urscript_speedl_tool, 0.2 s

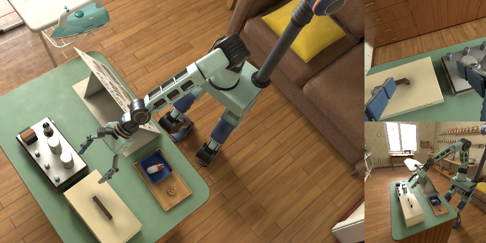R -120 1279 431, -55 70 -46, -63 1 77, 120. Camera 1511, 14 89 44, 99 -16 0

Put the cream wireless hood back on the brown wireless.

speedl(in_tool([-0.040, -0.229, 0.009, 0.10, 0.04, -0.05]), a=5)
rq_move(19)
